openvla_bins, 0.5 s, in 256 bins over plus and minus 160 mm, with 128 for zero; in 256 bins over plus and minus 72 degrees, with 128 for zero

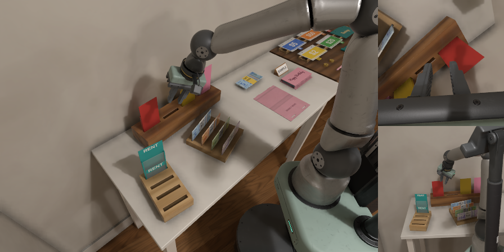R -46 -90 757, -39 54 74, -90 -7 -43, 26. Base. Camera 726, -1 -69 -73

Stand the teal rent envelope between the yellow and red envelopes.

102 187 85 75 172 179 60 128 128 128
